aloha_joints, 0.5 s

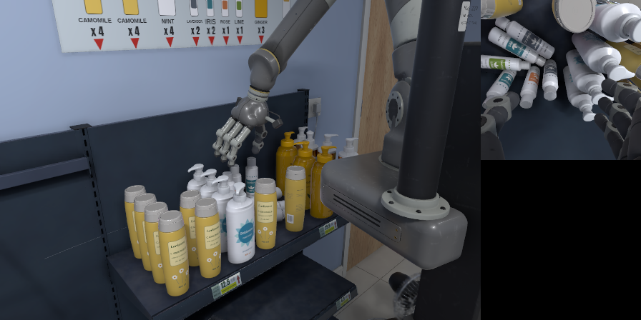R joints 25 24 45 125 -30 26 -84, 540 168 279, 24 21 -95, -40 91 10, 121, tips 0 -76 176, 30 68 178, 0 68 178, -30 67 178. Torso joints 891. Base. Camera -368 568 601, 86 -38 -33, -41 -91 -3
[0.435, 0.415, 0.789, 2.174, -0.526, 0.456, -1.465, 0.79, 0.000, -0.076, 0.176, 0.030, 0.068, 0.178, 0.000, 0.068, 0.178, -0.030, 0.067, 0.178, 0.891, 0.000, 0.000, 0.000]

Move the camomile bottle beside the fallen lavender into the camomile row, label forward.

[0.502, 0.397, 0.784, 2.194, -0.526, 0.557, -1.535, 0.56, 0.000, -0.059, 0.176, 0.030, 0.048, 0.178, 0.000, 0.049, 0.178, -0.030, 0.048, 0.178, 0.891, 0.000, 0.000, 0.000]
